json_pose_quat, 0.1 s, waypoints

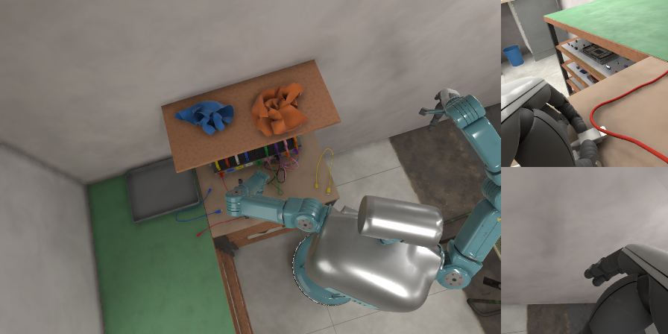R 472 -23 654, 0 0 -100, 100 0 0, 96, tips 15 -12 123, 21 106 124, 4 106 125. L 43 551 -1, -24 43 -87, 87 48 0, 4, tips 18 -34 106, 18 -60 107, 7 -45 63. Base. Camera -202 248 1653, 27 21 -94, 39 -92 -9
{"right": {"position": [0.472, -0.023, 0.654], "rotation": [0.000, -0.707, -0.707, 0.002], "gripper": 0.096, "thumb": [0.015, -0.012, 0.123], "index": [0.021, 0.106, 0.124], "middle": [0.004, 0.106, 0.125]}, "left": {"position": [0.043, 0.551, -0.001], "rotation": [0.222, -0.491, -0.833, -0.129], "gripper": 0.004, "thumb": [0.018, -0.034, 0.106], "index": [0.018, -0.060, 0.107], "middle": [0.007, -0.045, 0.063]}, "base": [0.000, 0.000, 0.000]}

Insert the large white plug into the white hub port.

{"right": {"rotation": [0.000, -0.707, -0.707, 0.000]}, "left": {"position": [0.053, 0.532, 0.009], "rotation": [0.222, -0.486, -0.835, -0.129], "gripper": 0.000, "thumb": [0.018, -0.037, 0.105], "index": [0.019, -0.055, 0.106]}}
